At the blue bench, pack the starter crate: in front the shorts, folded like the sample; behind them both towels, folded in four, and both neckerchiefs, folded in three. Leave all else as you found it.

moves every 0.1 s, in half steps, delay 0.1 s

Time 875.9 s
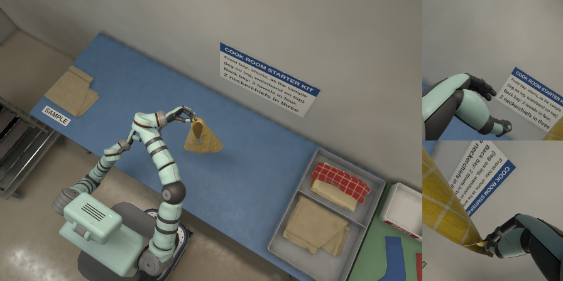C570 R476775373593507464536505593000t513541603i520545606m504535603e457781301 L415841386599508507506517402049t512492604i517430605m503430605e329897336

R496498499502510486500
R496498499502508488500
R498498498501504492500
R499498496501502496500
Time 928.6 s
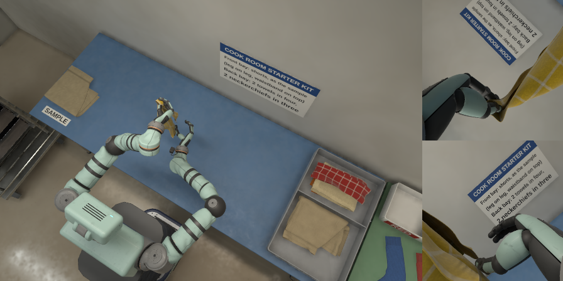C570 R453846398455501589589499545041t513513604i518566605m504566605e495825294 L442775393464509593407500464000t513462604i519458606m504465604e385817360

R488484514
R486482514
R488484510
R493486507
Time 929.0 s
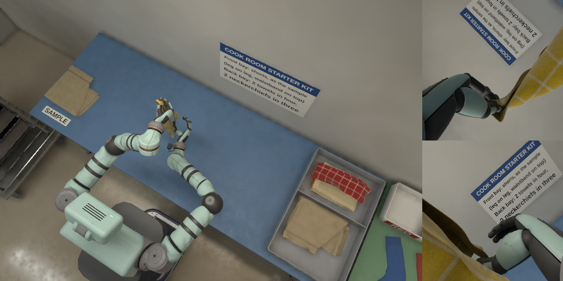C570 R451843402455501589589499545041t513513604i518566605m504566605e491824297 L442775393464509593407500464000t513462604i519458606m504465604e385817360

hold
hold
hold
hold
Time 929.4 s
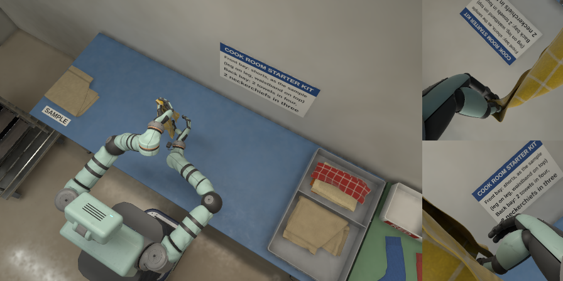C570 R451842402455501589589499545041t513513604i518566605m504566605e491824297 L442775393464509593407500464000t513462604i519458606m504465604e385817360

R496496497
hold
hold
hold
hold
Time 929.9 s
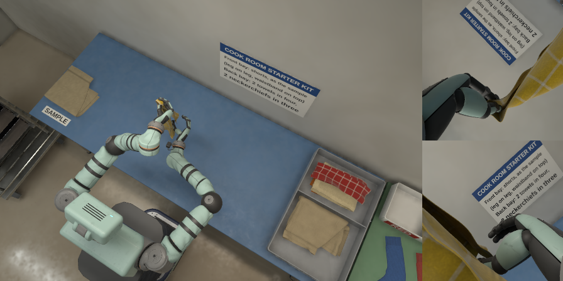C570 R450842402455501589589499545041t513513604i518566605m504566605e491824297 L441775393464509593407500464000t513462604i519458606m504465604e385817360

hold
hold
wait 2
R496494497500502500500t500504500i500497500m500497500
R494492497500508500500t500505500m500499500
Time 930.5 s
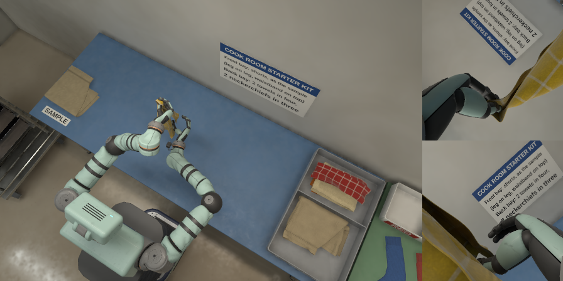C570 R450842402455501589589499545041t513513604i518566605m504566605e491824297 L442775393464509593407500464000t513462604i519458606m504465604e385817360

R488490498500514500500t501516497i500490498m500495499
R486488498500516500500t500502500i500499500m500499500
R488490498500514500500t501512498i500492499m500495500
R492490499500510500500t499494501i500503501m500500501
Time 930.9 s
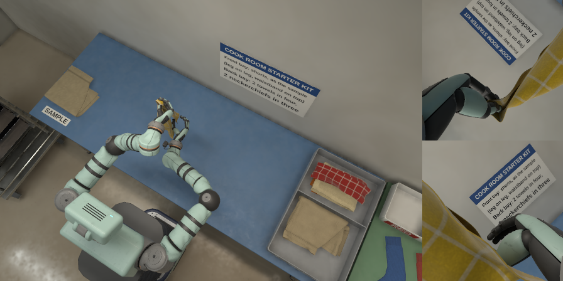C570 R449840402464501593593500536027t513522603i518560604m504563604e487822301 L441775393464509593407500464000t513462604i519458606m504465604e385817360

hold
R498496498500502500500
hold
hold
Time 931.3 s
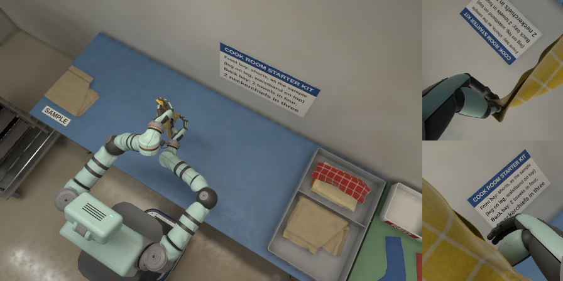C570 R448839402468501595595500532032t513518604i518562605m504562605e486822301 L441775393464509593407500464000t513462604i519458606m504465604e385817360

hold
hold
hold
hold
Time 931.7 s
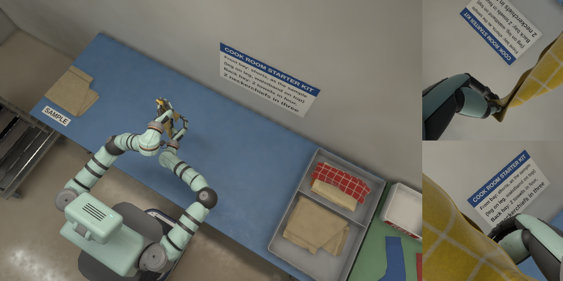C570 R448839402468501595595500532033t513517604i518562605m504562605e486822301 L441775393464509593407500464000t513462604i519458606m504465604e385817360

hold
hold
hold
hold
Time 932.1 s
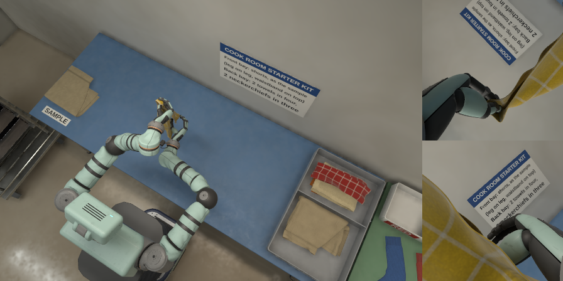C570 R448840402468501595595500532033t512517604i518562605m504562605e486822301 L441775393464509593407500464000t513462604i519458606m504465604e385817360

hold
hold
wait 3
Rt500504500i500496500m500495500
Rt500505500
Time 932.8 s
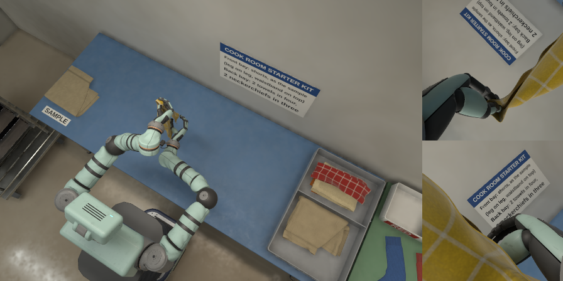C570 R448840402468501595595500532032t512517604i518562605m504562605e486822301 L441775393464509593407500464000t513462604i519458606m504465604e385817360

Ri500496500m500495500
Rt500504500i500496500m500495500
Rt500503500i500496500m500495500
Rt500503500i500496500m500495500
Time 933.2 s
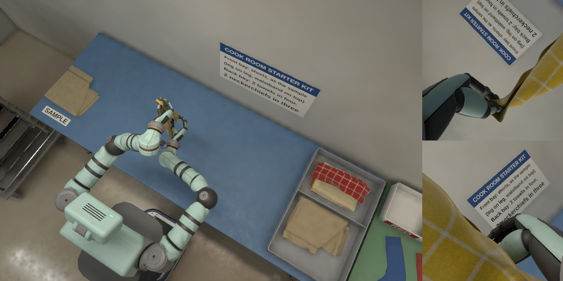C570 R448840402468501595595500532021t513522604i518557605m504556605e486822301 L441775393464509593407500464000t513462604i519458606m504465604e385817360

Rt500503500i500496500m500495500
Rt500503500i500496500m500495500
Rt500503500i500496500m500495500
Rt500504500i500495500m500495500
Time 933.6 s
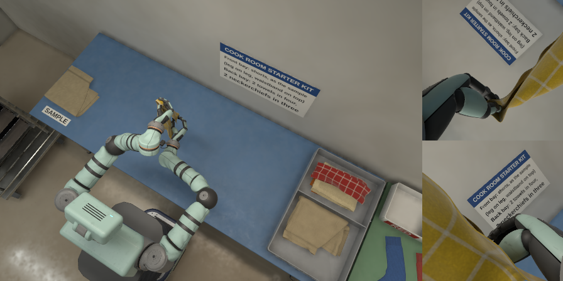C570 R448840402468501595595500532013t513525604i518552605m504550605e486822301 L441775393464509593407500464000t513462604i519458606m504465604e385817360

Ri500495500m500495500
Rt500504500i500495500m500494500
Rt500504500i500495500m500494500
Rt500504500i500495500m500494499
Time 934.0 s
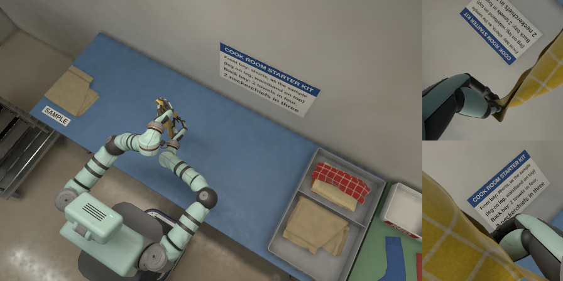C570 R448840402468501595595500532003t513529604i518546605m504543606e486822301 L441775393464509593407500464000t513462604i519458606m504465604e385817360

Rt500504500i500495499m500495499
Rt500504500i500494498
Rt500505500
Ri500496499
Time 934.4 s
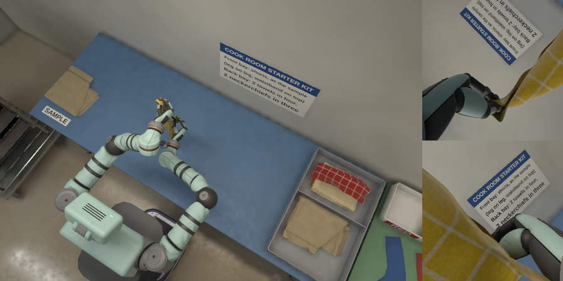C570 R448840402468501595595500532000t513531605i518542605m503540606e486822301 L441775393464509593407500464000t513462604i519458606m504465604e385817360

Rt500501499
Rt499503499i500497499m500498499
Rt501516495i499493497m500495497
Rt503529488i498485493m501491495
Rt505538478i497478487m502487492
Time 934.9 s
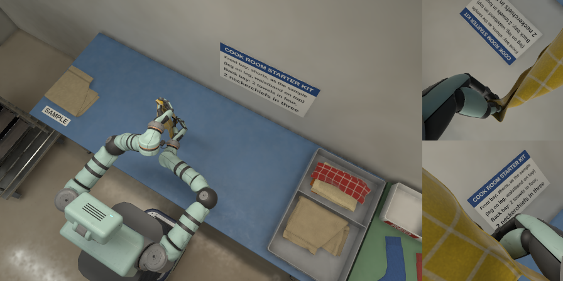C570 R448840402468501595595500532000t514533605i518541605m503539606e486822301 L441775393464509593407500464000t513462604i519458606m504465604e385817360

hold
Rt504536478
hold
hold
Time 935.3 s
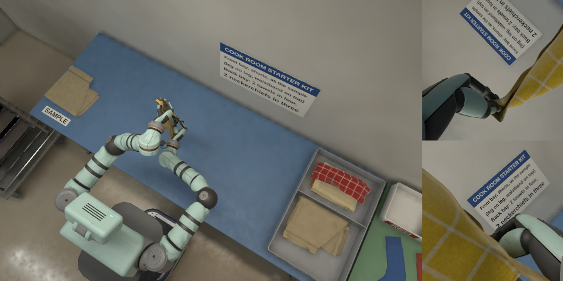C570 R448840402468501595595500532000t514535605i518541605m503537605e486822301 L441775393464509593407500464000t513462604i519458606m504465604e385817360

hold
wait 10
R503496492500494498500
R510496487501488494500 L498498498498500498500
R517496482499484492500e528496474 L498500498496500497500
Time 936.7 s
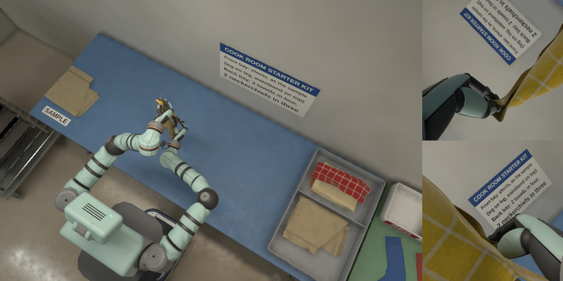C570 R449839401465501594594499535000t514535605i518542605m503537605e487822301 L441775393464509593407500464000t513462604i519458606m504465604e385817360

R521494479498478490500e536490463 L498500498496500499500
R524492477498476488500 L496500497496500497500
R524492477500476490500t504534479 L496502497494500497500
R522492477500476490500 L496504499494500497500
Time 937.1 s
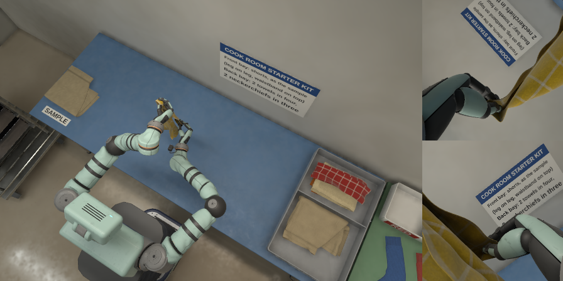C570 R454839397451506587586492550000t514536604i518542605m503537605e495820293 L441776393465513593407500464000t513462604i519458606m504465604e385817359

R522492477498476488500 L494502499494498497500
R522492477498476488500 L494504499494498497500
R522492477498476490500 L494504499494500497500
R522490477498474490500 L494504501494500497500
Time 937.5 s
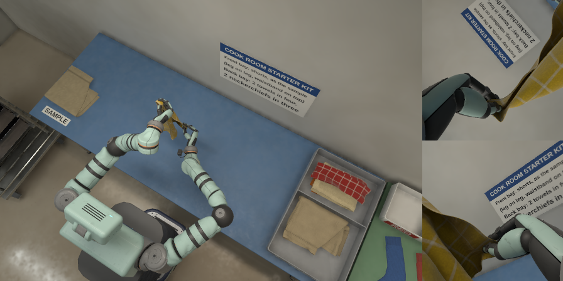C570 R459838392436512576575486565000t514537604i518543606m503537604e502819283 L441778394464518592407500464000t513462604i519458606m504464604e386818359

R520490479498474488500 L494504501494498497500
R518490476498476486500 L494506501493498495500
R516490474498478486500 L492506501489496492500
R515488472496478485500 L492506501487494490500
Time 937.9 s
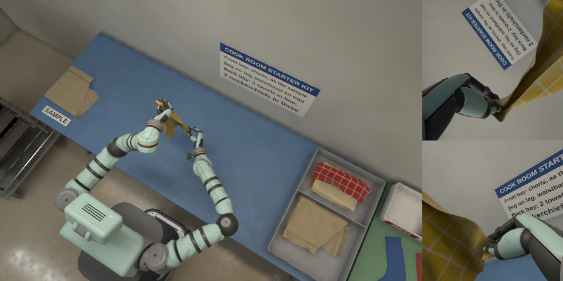C570 R463837387425520563560481578000t514537604i518543606m503537604e507821275 L440779394464524590407501463000t513462604i519458606m504464604e387820358

R513488472496478485500 L492506501489494490500
R511486471496476485500 L490508502489496492500
R509486471496476487500 L487508504487496492500
R511486471498478488500 L489510504487494490500
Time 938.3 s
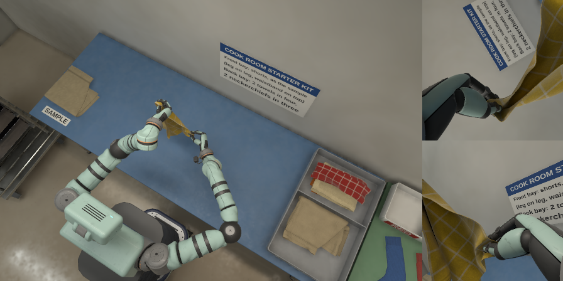C570 R467835379417531547542478588000t514538604i518544606m503536604e511827267 L439782395463536586409504459000t513462604i519458605m504464604e389821357

R510486473498478486500i497475486e503538492 L490512502489494490500
R512486476497478483500e500530500 L490512502487496490500
R513486480497480483500e497516504 L489512504487496490500
R513484482497488479500e500496500 L489512504486498486500
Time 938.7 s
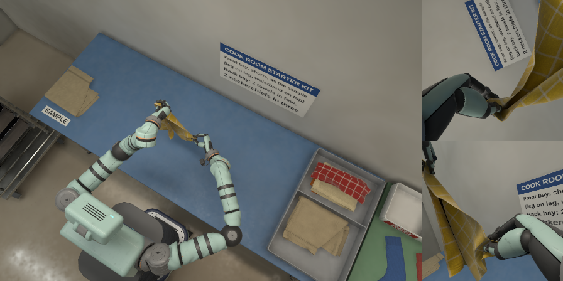C570 R470833374415540535527476593000t514539604i518544606m503536604e511831265 L438786396463545581411506455000t513462604i519458605m504464604e390823356

R511486481498496475500e503482494 L487518504485498481500
R511484481498498473500 L487520506485498481500
R511482481498498473500 L489520506485500481500
R511484483498498473500 L489524506485500481500
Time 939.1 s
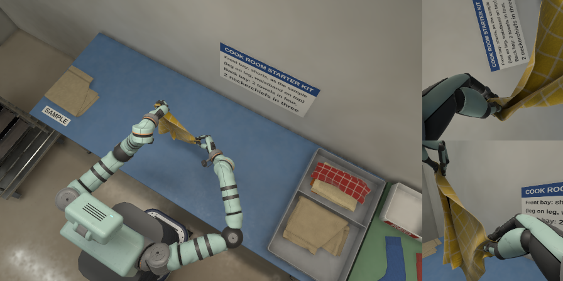C570 R474831370423556531518473595000t514539603i518544606m504535604e512828264 L436791397469559575413513453000t513462604i519458605m504464604e391826355

R510484485498498471500 L487524506485498481500
R510484487498498471500 L487524506485498481500
R508484489500500474500 L489524504485498479500
R505486491502506476500 L491524503487498480500
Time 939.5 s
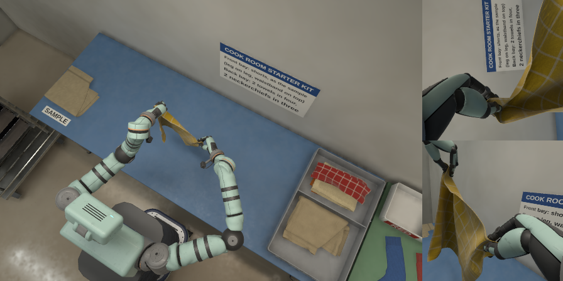C570 R478829367436571529512471595000t514539603i518544606m504534603e512821261 L435797398478571567415520451000t513462604i519458605m504464604e391832355

R503486492501512478500 L491524505489498480500
R505486495501516478500t503530481 L491522505489498478500
R507486497501516478500 L491522503489500478500
R506488499501516478500 L491524503489500480500e480528511
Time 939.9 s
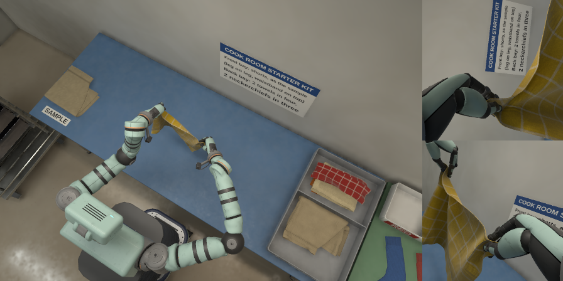C570 R480827367452580536515468593000t514539603i518545606m504534603e512814258 L434803399489579560420528448000t513462604i519458605m504464604e390838354

R506490499501516478500 L491524503491498480500e471526520
R506490501501514478500 L491522505491498480500e471526520
R504490503501514478500 L491522505489498480500e469526519
R502490502501516478500 L493522505489498480500e467524519
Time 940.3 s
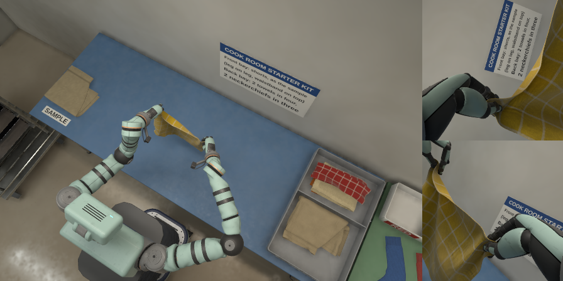C570 R483825367472586542521463590000t515539603i518545606m504533602e510806257 L433810400502585553426537444000t513462604i519458605m504464604e384846358

R500492502503518480500 L491520503491498478500e465524519
R498492502503520480500 L491520503493498481500e463524518
R498492502503520482500 L491520503493498483500e461522518
R499492504503520482500 L492520501495498481500
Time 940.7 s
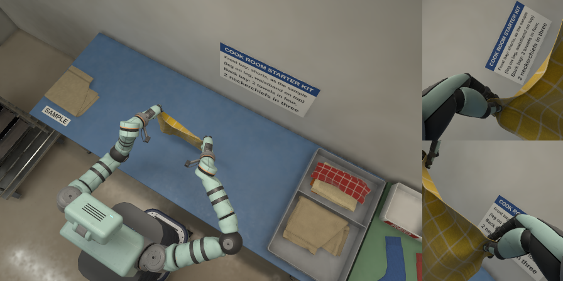C570 R484824368489588546527458587000t515539603i518545606m504533602e509804258 L433814401513586549432543441000t513462604i519458605m504464604e378850361

R499496504503520482500 L493518503495498481500
R498496502503520482500 L493518503493498483500
R498494502503520482500 L494518501495498483500
R498494502503520482500 L492516501495498483500
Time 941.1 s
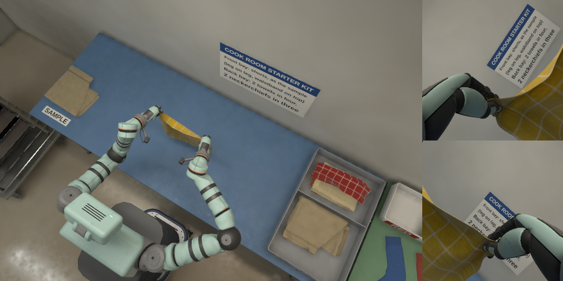C570 R485824369508587549534452581000t515539603i518545606m504532602e508802261 L432819402524586545439549438000t513462604i519458605m504464604e373856362

R497496504503520482500 L491514503495498483500
R498498502502516486500 L493512503496498485500
R496498499502512490500 L494508501498498490500
R496496499
